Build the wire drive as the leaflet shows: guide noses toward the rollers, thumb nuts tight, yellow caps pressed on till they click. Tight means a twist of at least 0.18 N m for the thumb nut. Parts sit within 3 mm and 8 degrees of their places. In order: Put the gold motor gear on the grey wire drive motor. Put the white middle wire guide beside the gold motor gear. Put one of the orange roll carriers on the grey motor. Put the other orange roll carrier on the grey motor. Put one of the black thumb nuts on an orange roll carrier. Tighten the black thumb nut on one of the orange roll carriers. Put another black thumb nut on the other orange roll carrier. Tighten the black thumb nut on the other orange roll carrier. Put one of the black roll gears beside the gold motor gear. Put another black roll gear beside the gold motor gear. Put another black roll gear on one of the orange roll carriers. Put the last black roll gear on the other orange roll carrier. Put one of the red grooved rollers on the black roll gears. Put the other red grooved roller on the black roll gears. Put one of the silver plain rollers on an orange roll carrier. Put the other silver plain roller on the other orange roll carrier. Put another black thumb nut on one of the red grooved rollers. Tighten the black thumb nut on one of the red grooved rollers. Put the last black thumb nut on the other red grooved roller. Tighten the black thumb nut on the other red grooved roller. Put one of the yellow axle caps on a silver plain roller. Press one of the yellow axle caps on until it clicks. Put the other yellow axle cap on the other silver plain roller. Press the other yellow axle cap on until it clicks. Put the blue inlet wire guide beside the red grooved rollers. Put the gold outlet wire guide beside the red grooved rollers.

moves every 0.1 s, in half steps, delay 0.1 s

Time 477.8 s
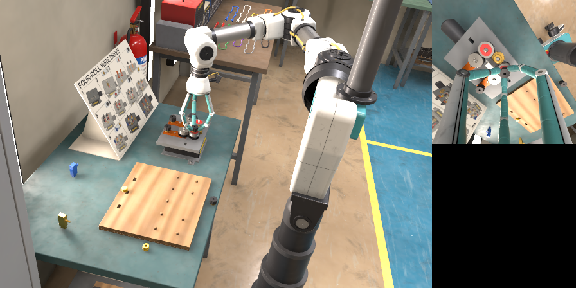C535 R507698559501600500514500401019t500485698i517505699m488508698e584610600

R505498496500518500500i472497491
R505498496500518500500
R505498496500518500500
R503498495500518500500i472498491
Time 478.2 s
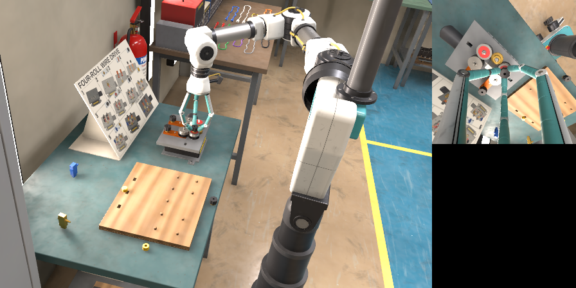C535 R507698559501600500504500400018t500485698i517505699m488508698e584610600

R502498497500498500500
Rt501513496i471500491
hold
hold
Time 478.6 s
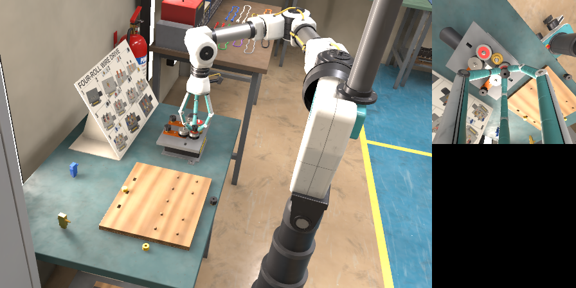C535 R507698559501600500504500400018t500485698i517506699m488508698e584610600

Rt501513496i470500491
Rt501509497i479498494m510489495
Rt500503499i494500499m503497499
Rt500499500i501500500m499500500
Rt500499500i501501500m499500500
Rt500498500i501502500m498501500
Rt500498500i501502500m498501500
Rt500495500i504503500m495503500
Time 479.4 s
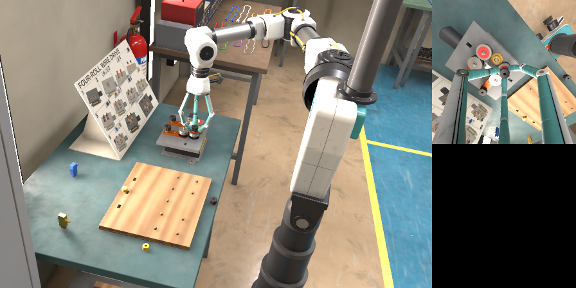C535 R507698559501600500504500400024t500482698i519507700m486509699e584610600

Rt500494501i503503500m495502501
Rt500496501i501503500m496502501
Rm497501501
R501496498
Ri500501500m499500500
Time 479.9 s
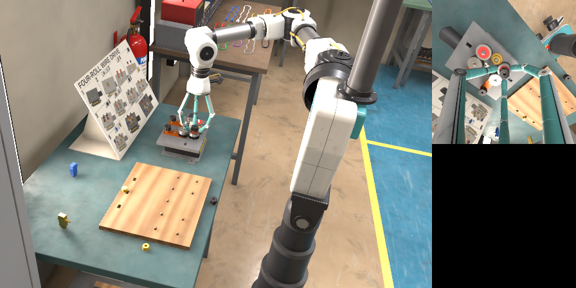C535 R507698559501600500503500400035t500476699i521511700m480512700e584610600

R501492498t500499500
R500476496
R503460488500492500500
R513450461500464500500
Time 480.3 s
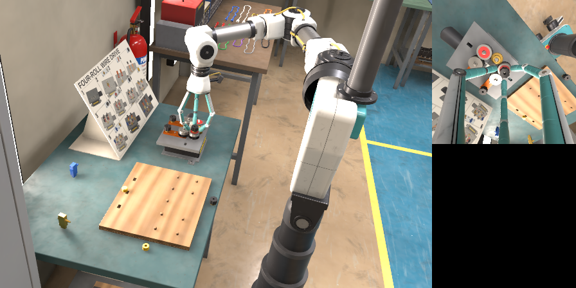C535 R507695559501600500504500400036t500475699i521512700m479512700e584610600

R524454430500432500500
R534470400500402500500
R538490382500384500500e462492497
R541510374500376500500
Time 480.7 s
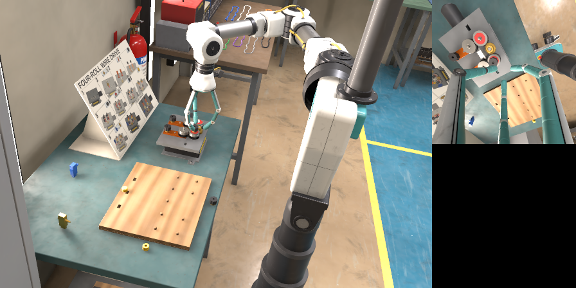C535 R511690548500600500541500409036t500475699i521512700m479512700e582609600

R542524372500374500500
R544534373500374500500
R544540376498374499500
R544546376498374499500e408516469
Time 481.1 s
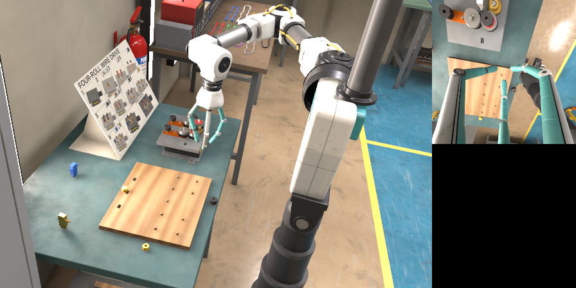C535 R517694528500600501591500458036t500475699i521512700m479512700e571609597

R542552380498374499500
R540560383498374499500
R537566391498378499500
R532570406497388501500e414538449
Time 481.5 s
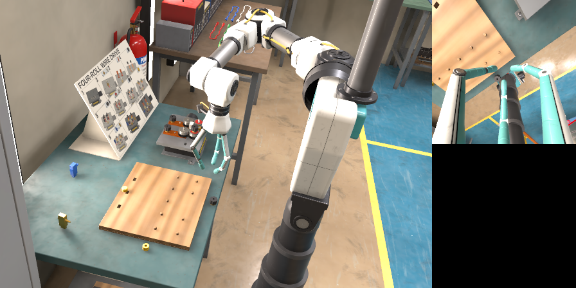C535 R524703508500600501596499528036t500475699i521512700m479512700e553612591

R527568425497404501500
R519560448499430502500
R513548468499458502500
R505530484499480502500
